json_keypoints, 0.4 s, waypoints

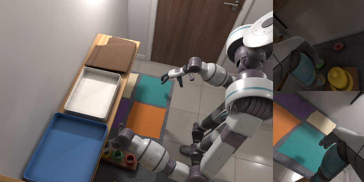R 355 -218 112, 0 0 -100, 100 0 0, 119, tips 21 -14 152, 30 130 154, 6 130 155. L 696 424 111, 13 6 -99, -88 -46 -14, 36, tips 22 -30 154, 30 -86 154, 6 -86 154. Base. Camera 420 898 1522, 10 -57 -82, -97 -23 4
{"right": {"points": [354.5, -217.9, 232.4, 285.1, -217.8, 112.4, 424.1, -217.8, 112.5], "thumb": [21.3, -13.5, 151.9], "index": [30.0, 129.6, 153.6], "middle": [5.7, 130.2, 154.5]}, "left": {"points": [681.4, 416.7, 229.8, 672.0, 411.4, 107.1, 720.9, 437.2, 115.0], "thumb": [21.5, -30.0, 153.7], "index": [30.0, -86.3, 154.1], "middle": [6.2, -86.2, 154.5]}, "base": [0.0, 0.0, 0.000]}

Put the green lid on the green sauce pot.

{"right": {"points": [354.8, -217.6, 232.6, 285.4, -217.6, 112.5, 424.4, -217.6, 112.6]}, "left": {"points": [712.3, 468.1, 198.6, 703.0, 462.6, 75.9, 752.1, 488.6, 83.8], "thumb": [21.7, -30.1, 153.7], "index": [30.0, -86.2, 154.1], "middle": [6.2, -86.7, 153.9]}}
